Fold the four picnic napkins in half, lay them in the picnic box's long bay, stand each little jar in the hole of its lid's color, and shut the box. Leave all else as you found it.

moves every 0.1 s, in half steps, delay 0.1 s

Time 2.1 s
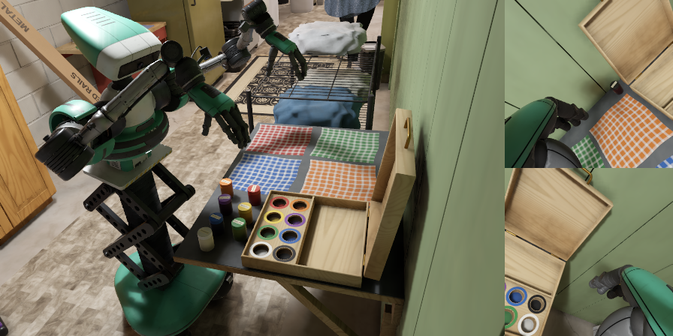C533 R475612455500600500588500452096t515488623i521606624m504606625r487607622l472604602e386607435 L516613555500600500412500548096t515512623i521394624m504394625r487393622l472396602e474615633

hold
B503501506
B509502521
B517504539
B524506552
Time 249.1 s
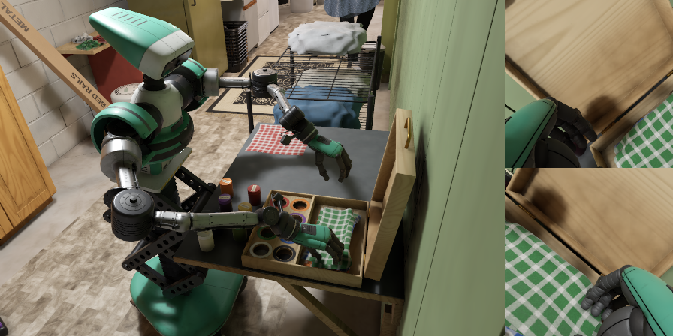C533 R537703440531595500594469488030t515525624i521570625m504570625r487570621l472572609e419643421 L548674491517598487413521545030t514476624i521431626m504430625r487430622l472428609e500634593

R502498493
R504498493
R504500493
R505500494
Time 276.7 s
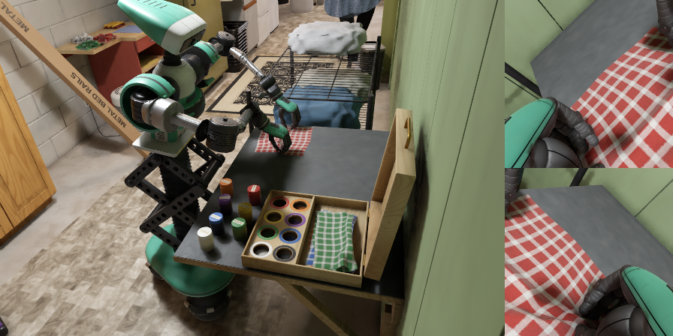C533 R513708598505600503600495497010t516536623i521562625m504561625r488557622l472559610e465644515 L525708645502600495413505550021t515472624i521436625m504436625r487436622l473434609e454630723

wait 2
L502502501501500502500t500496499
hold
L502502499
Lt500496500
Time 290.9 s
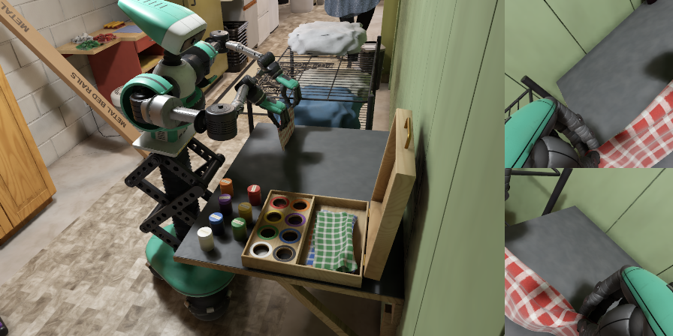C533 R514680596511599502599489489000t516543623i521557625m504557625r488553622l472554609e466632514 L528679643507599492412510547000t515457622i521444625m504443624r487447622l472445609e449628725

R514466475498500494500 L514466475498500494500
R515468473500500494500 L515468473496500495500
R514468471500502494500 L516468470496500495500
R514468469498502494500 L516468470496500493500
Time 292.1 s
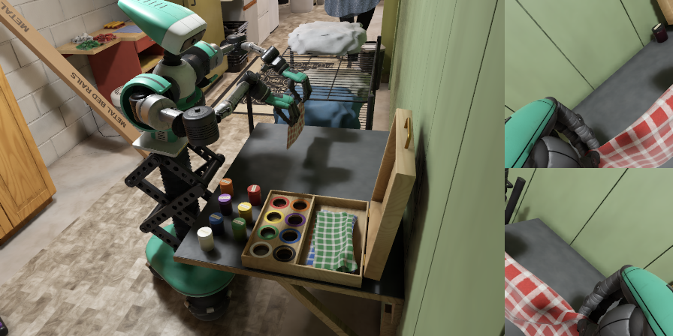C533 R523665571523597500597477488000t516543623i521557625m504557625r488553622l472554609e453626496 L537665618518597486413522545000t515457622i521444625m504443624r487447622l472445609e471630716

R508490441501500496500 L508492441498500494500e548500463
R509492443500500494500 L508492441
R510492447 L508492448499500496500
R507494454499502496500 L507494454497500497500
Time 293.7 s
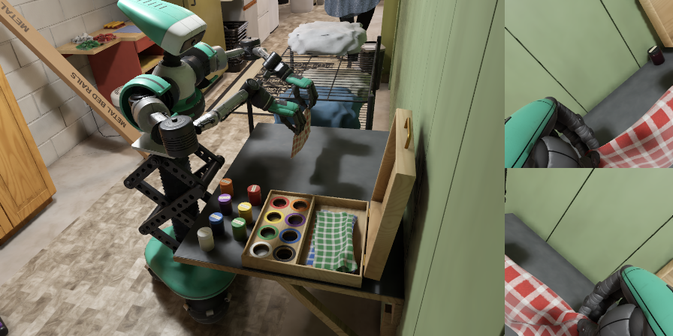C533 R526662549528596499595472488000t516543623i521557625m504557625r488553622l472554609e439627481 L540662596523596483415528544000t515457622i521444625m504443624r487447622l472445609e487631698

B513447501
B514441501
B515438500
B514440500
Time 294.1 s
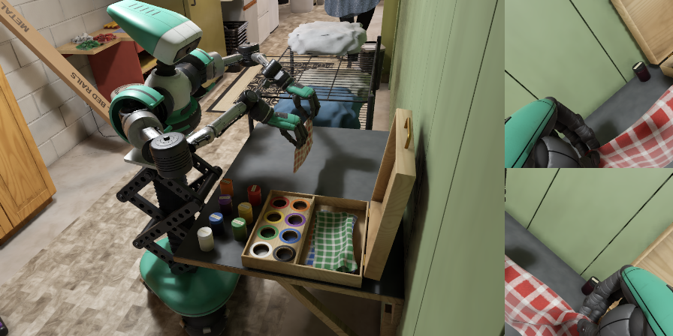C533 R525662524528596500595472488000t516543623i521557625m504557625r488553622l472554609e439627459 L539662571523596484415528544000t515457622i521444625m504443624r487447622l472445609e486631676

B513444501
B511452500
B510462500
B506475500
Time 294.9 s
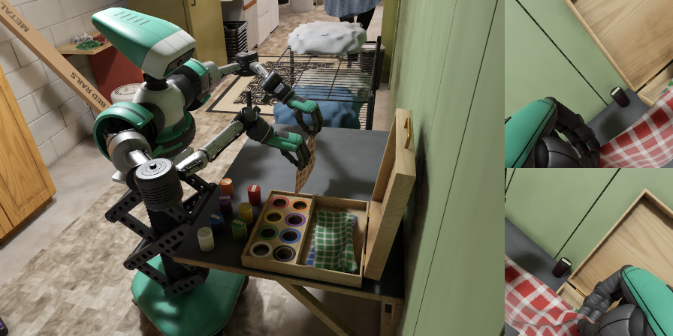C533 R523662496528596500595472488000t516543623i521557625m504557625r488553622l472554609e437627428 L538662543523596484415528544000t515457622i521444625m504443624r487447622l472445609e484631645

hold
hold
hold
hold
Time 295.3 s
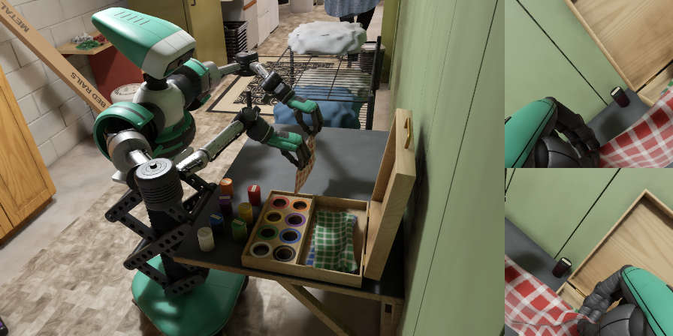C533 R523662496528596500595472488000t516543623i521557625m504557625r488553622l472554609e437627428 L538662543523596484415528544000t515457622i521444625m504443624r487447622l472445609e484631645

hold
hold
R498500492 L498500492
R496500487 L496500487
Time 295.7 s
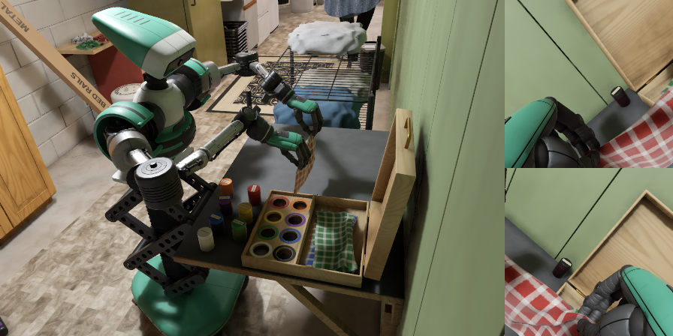C533 R523662496528596500595472488000t516543623i521557625m504557625r488553622l472554609e437627429 L538662543523596484415528544000t515457622i521444625m504443624r487447622l472445609e484631645

R491500476 L491500476
R488500466 L488500466
R485500456 L485500454
R483500449 L483500449
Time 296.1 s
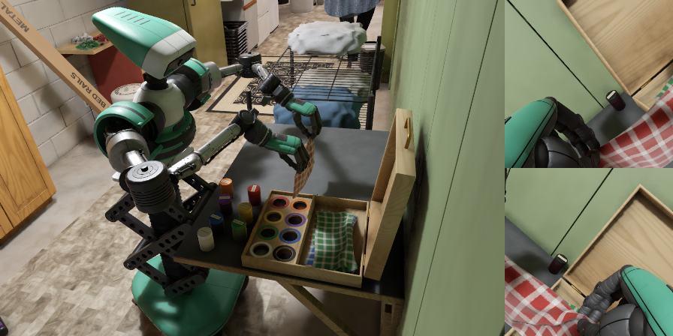C533 R522662491528596500595472488000t516543623i521557625m504557625r488553622l472554609e433627426 L536662538523596484415528544000t515457622i521444625m504443624r487447622l472445609e487632642

R482500447 L482498447499500498500
R482498447 L482500447
R483498449 L482500447e526496453
R483500449499500498500 L482500447
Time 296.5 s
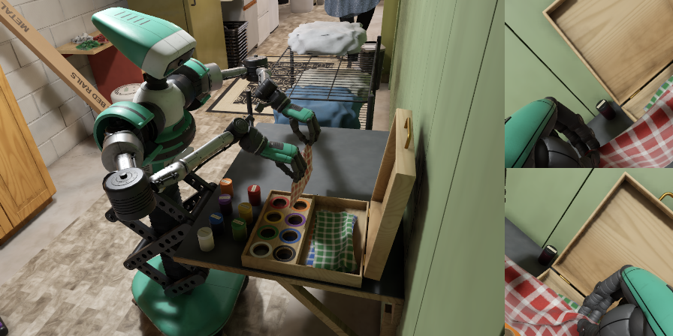C533 R518662479528596500595472488000t516543623i521557625m504557625r488553622l472554609e422628421 L532662526523596484415528544000t515457622i521444625m504443624r487447622l472445609e493633632

R482500447 L484498446
R482500447 L482500447
R482500447 L482500447
R482500447 L482500447499500498500
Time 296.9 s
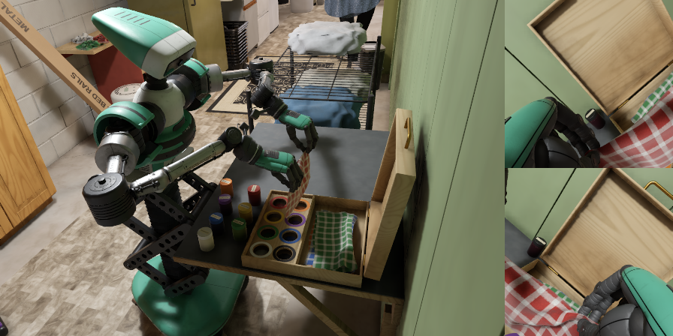C533 R515662468529596500595471488000t516543623i521557625m504557625r488553622l472554609e411628418 L529662515523596484415528544000t515457622i521444625m504443624r487447622l472445609e498633621

R484498446 L482500447e514496446
R484500446 L482500447e512494447
R482500447 L482500447e509496445
R483500449 L483500449
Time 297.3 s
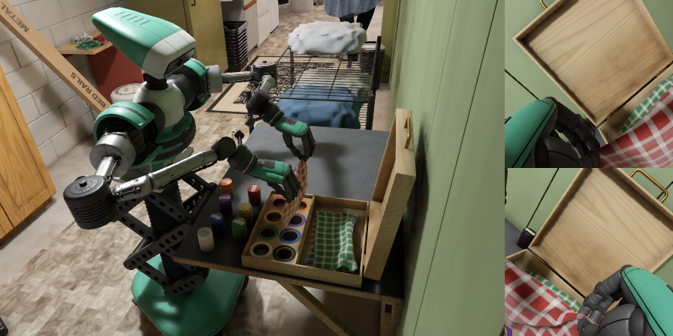C533 R511663457529596500595471488000t516543623i521557625m504557625r488553622l472554609e401629417 L525663504524596484415529544000t515457622i521444625m504443624r487447622l472445609e501632610

R485498454499500498500 L484500453
R486500460 L488500460499500498500
R492500471 L492500473
R495500483 L495498483
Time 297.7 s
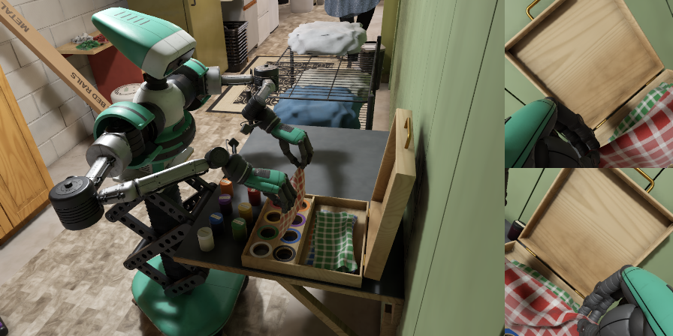C533 R508663447529596499595471488000t516543623i521557625m504557625r488553622l472554609e392629418 L522663494525596484415529544000t515457622i521444625m504443624r487447622l472445609e502632599

R498498492
hold
L498500501
hold
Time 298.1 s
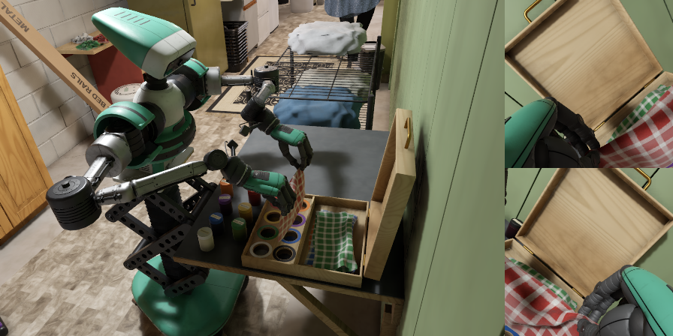C533 R508663446529596499595471488000t516543623i521557625m504557625r488553622l472554609e391629418 L522663493525595484415530544000t515457622i521444625m504443624r487447622l472445609e502633597

R500500500
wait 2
L499498498
R498500499
hold
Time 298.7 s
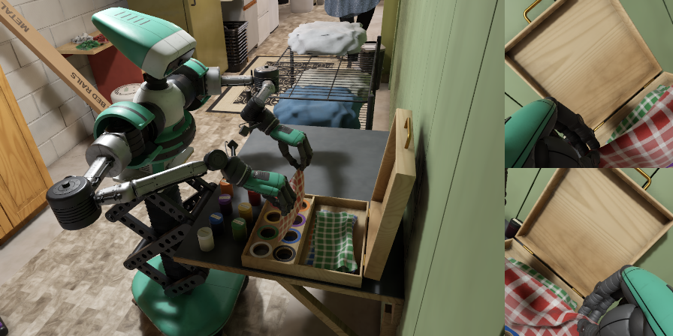C533 R508663446529596499595471488000t516543623i521557625m504557625r488553622l472554609e391629418 L522663492525595484415530544000t515457622i521444625m504443624r487447622l472445609e502633597

hold
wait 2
R502504499 L500506500
R502512499 L502514499
R504522501 L504524501
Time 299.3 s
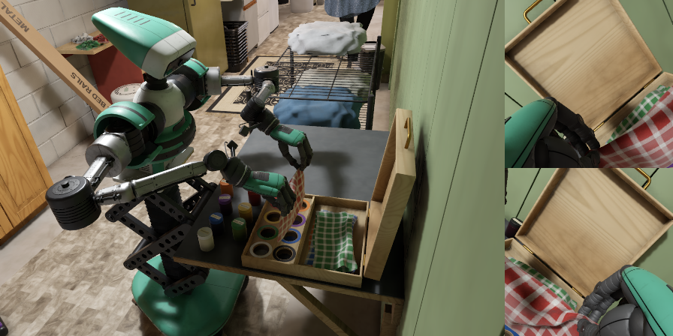C533 R508663445529596499595471488000t516543623i521557625m504557625r488553622l472554609e390629418 L522663492525595483415530544000t515457622i521444625m504443624r487447622l472445609e502633596

R506530500 L506530500
R506536498 L506536498e499510502
R506538498 L508538498
R510534497 L512534497
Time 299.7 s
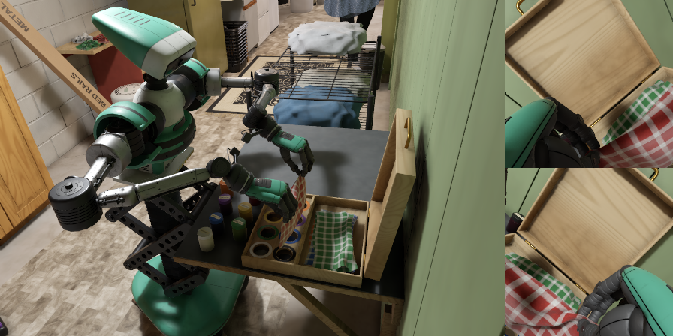C533 R509669445529596499595471488000t516543623i521557625m504557625r488553622l472554609e391630418 L523669492525596484415529544000t515457622i521444625m504443624r487447622l472445609e502635597

R515532496502500499500 L513532496
R521528494 L519528494
R525526493 L523526493
R525522493 L527524492
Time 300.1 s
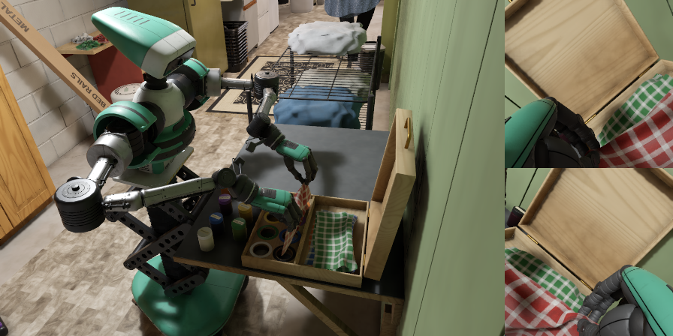C533 R512676444529596500595471488000t516543623i521557625m504557625r488553622l472554609e394631418 L526676491525596484415529544000t515457622i521444625m504443624r487447622l472445609e502638596

R525522493 L526522495
R525520493 L526520495
R525520493 L525518493
R523518493 L525518493e500502494
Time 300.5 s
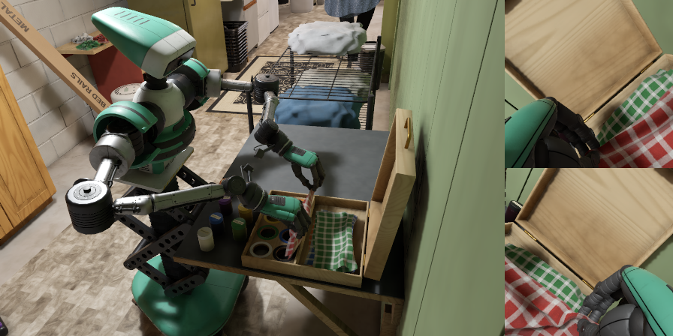C533 R518681443529596500595471488000t516543623i521557625m504557625r488553622l472554609e400632418 L532681490525596484415529544000t515457622i521444625m504443624r487447622l472445609e501641595

R523518493e523500502 L523518493e500500494
R522518491 L523516493
R525514493 L523516493
R521518494 L524518495
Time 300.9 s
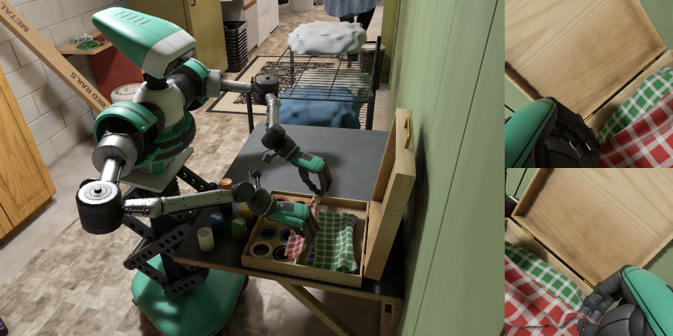C533 R523685441529596500595471488000t516543623i521557625m504557625r488553622l472554609e405633418 L537685488524596484415529544000t515457622i521444625m504443624r487447622l472445609e501641593

R521516494 L521518494
R521518494499500502500 L521518494501500502500
R523516493 L521516494
R523516493 L524514495
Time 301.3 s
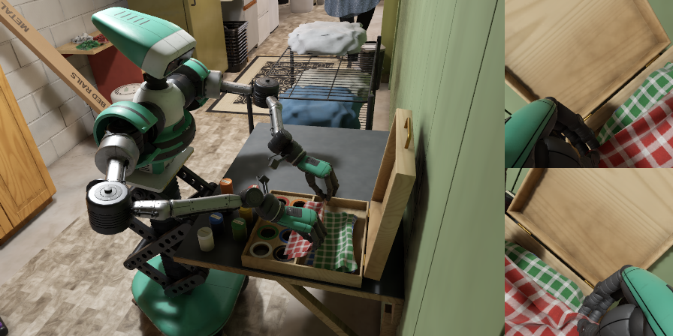C533 R527689440529596500595472488000t516543623i521557625m504557625r488553622l472554609e410634419 L541689487524596484415529544000t515457622i521444625m504443624r487447622l472445609e501643591

R521516494 L521516494500500500500
R521516494500500500500 L521516494
R521514492501500502500 L521514494501500502500
R523512493 L523512493
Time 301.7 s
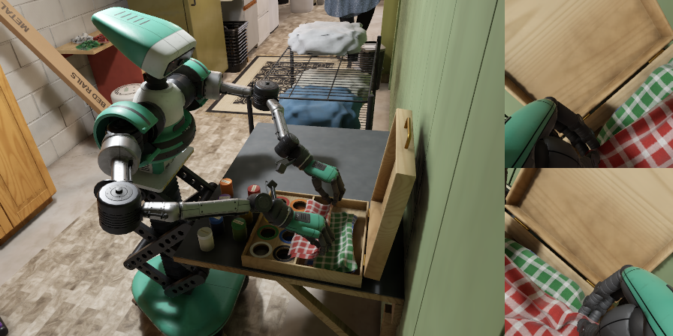C533 R532693438528596500595472488000t516543623i521557625m504557625r488553622l472554609e415636420 L546693485523596484415528544000t515457622i521444625m504443624r487447622l472445609e500645589

R523512493 L521512494
R521512494 L521512494500500500500
R521512494 L522512496
R521510494501500502500 L521510494500500500500e498496486
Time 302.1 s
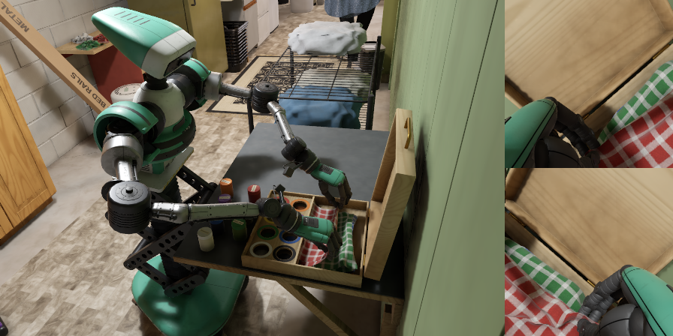C533 R537696437527596500596473488000t516543623i521557625m504557625r488553622l472554609e420637421 L551696484522596485414527544000t515457622i521444625m504443624r487447622l472445609e500646586

R521510494 L519510494
R521506494 L519506494500500500500
R519508494 L515508496
R519506493 L515506496
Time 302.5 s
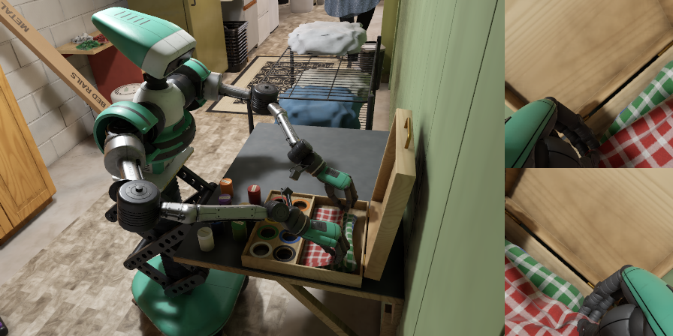C533 R542698436526597501596475488000t516543623i521557625m504557625r488553622l472554609e424637423 L555698483522596485414526544000t515457622i521444625m504443624r487447622l472445609e499646583

R517506495 L514506498
R513504496 L512504497
R508504498 L507502496
R504500499
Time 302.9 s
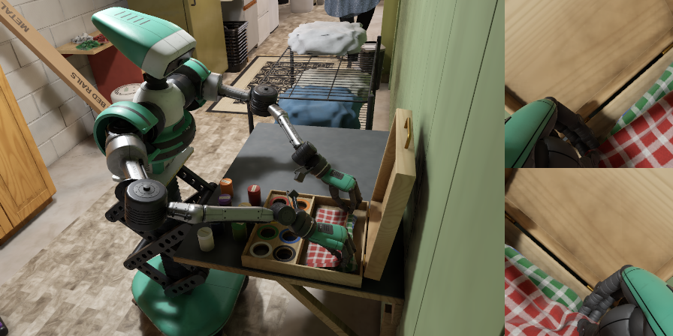C533 R545699435526597501596474488000t516543623i521557625m504557625r488553622l472554609e428638424 L558699482522596485414526544000t515457622i521444625m504443624r487447622l472445609e498646581

hold
R500498500
L501500502
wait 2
R500498500499502498500 L500498500499500498500
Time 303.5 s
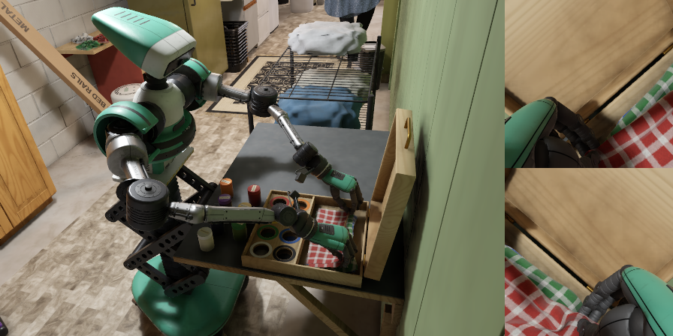C533 R546699434526597501596474488000t516543623i521557625m504557625r488553622l472554609e428638425 L559699481522596485414526544000t515457622i521444625m504443624r487447622l472445609e498646580

R500498500499500496500t500504499 L500498500499500496500
R502500499498500494500t500502500i500497499m500499500r500501500l500502500 L502498499496500495500t500499500i500502499r500499500l500499500
R504500499500500492500t500495501i500501500m500502500r500505500l500506500 L502498499496500493500t500506502i500498500m500497501r500494500l500495500
R504500499500500492500t499491501i500503500m500504500r500508500l500507500 L502500499496500493500t500509502i500496501m500496501r500492500l500494500
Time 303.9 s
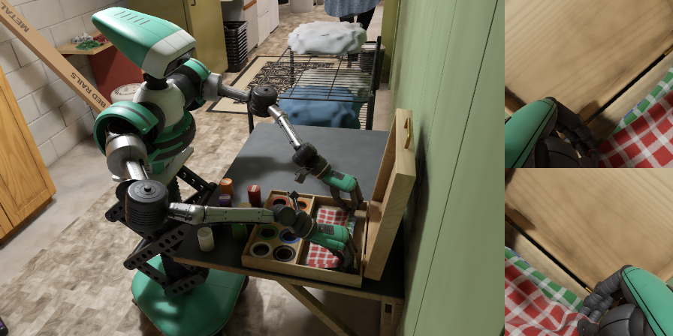C533 R546699434528596500595472488000t516542623i521557625m504557625r488553622l472554609e428639424 L559699481524596484415529544000t515457622i521444625m504443624r487447622l472444609e498647581

R504498499499500490500t499492501m500503500l500506500 L501500498496500493500t500510502i500495501m500496501l500494500
R504498499497500490500t500491501i500505501m500505501r500507500l500507500 L504500499496500493500t500508501i500495500m500496500r500494500l500493500
R504500501498500492500t500496500i500503500m500503500r500504500l501504500 L504498499496500493500t500504500i500498500m500498500r500498500l500496500
R506498500499500490500t500496500i500504500m500504500r500504500l501504500 L506498498495500491500t500503500i500497500m500497500r500497500l500496500
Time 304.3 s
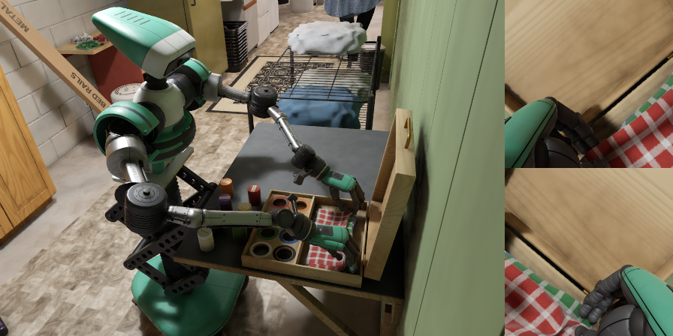C533 R547699434535594499593466488012t515533624i521561625m504561625r488561622l472563609e427641424 L560699481529594481416534543014t515467624i521439625m504439625r487438622l472437610e498648581

R506500498499500490500 L508500498495502491500
R507500496499500488500 L510504497495500489500
R510502497499500488500 L510504497495500489500
R510504499499500488500 L510504497495500489500
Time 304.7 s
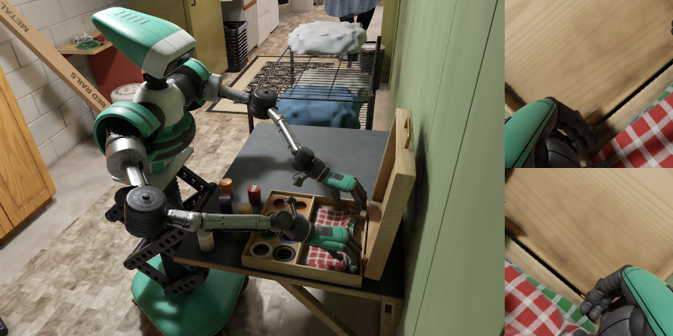C533 R549699433541591498590459489019t515530624i521564625m504565625r488565622l473566609e426644424 L562699480535591478419541542019t515470624i521436625m504436625r487435622l472433610e498650582

R510500499499500488500 L510502499495500489500
R510500497499500490500 L508500498495500491500
R507496496499500490500 L508496498496500493500
R501488498 L504488499e502492501
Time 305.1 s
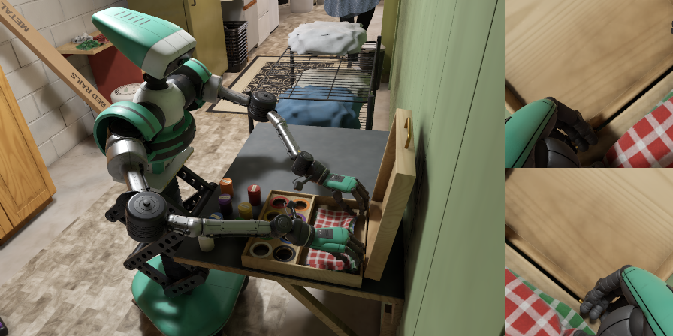C533 R551700433549587498587451489020t515530624i521565625m504565625r488565622l473566609e425649425 L564700480542587475422549540019t515470624i521436625m504436625r487435622l472433610e497652582

R496480501500500500500e493500496 L498482501
R494474502499500504500e494492495 L494474502501500502500
R492474502 L492474502503500503500
R492472502501500504500 L494470502503500503500
